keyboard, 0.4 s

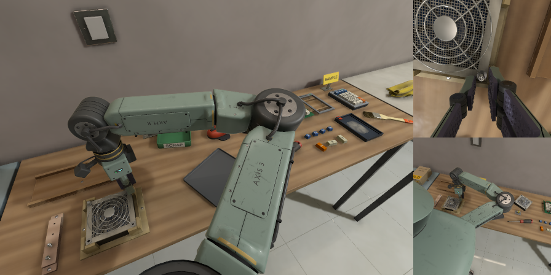R -227 486 302, 0 100 0, -54 0 84, 17. Base. Head -20 44. Camera 545, 0 70 72, 100 0 0

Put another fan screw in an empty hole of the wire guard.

> a7 r13 s7 e3 x1
